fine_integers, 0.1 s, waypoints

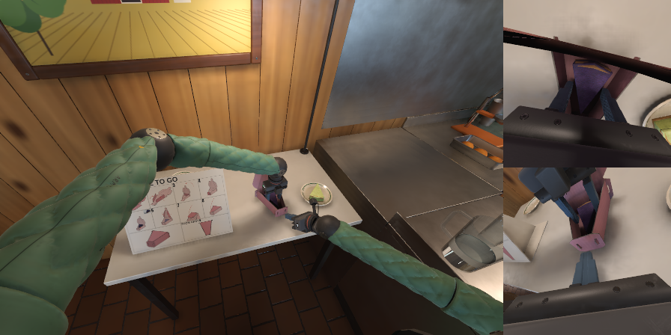R 641 -260 50, 69 47 -56, 37 -88 -29, 0. L 763 -220 39, 0 1 -100, 25 -97 -1, 52. Base. Camera 147 -19 820, 74 -11 -67, -15 -99 0
64118,-26027,4958,-24255,-3032,-11605,0,76343,-21997,3936,-31117,-3873,22,5196,0,0,0

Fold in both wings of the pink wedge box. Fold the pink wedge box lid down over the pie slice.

64099,-26015,4909,-24197,-3022,-11650,0,76345,-22011,6345,-31114,-3871,-33,5196,-2,0,3
